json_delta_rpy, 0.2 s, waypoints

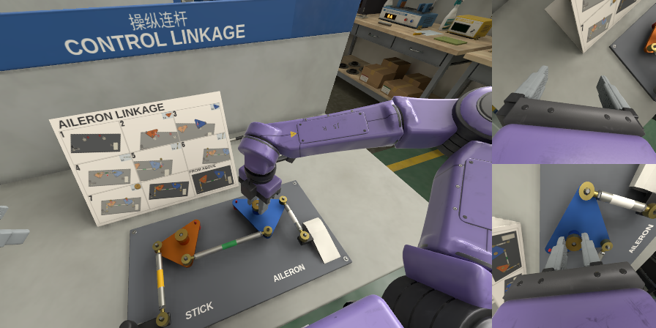R 404 -163 71, 0 0 -100, -91 -41 0, 30. L 492 367 148, 32 -42 -85, -79 -61 0, 94. Base. Head -20 46. Camera 127 -28 541, 65 -24 -72, -34 -94 0

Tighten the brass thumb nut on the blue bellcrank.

{"right": {"position": {"x": -0.6, "y": 0.6, "z": 1.0}, "rotation": {"roll": 0.5, "pitch": 0.0, "yaw": -34.0}, "grip": 0.00}, "left": {"position": {"x": -0.6, "y": 0.1, "z": 0.2}}, "base": {"forward": -0.1, "left": 0.0, "turn_left": 0.0}}
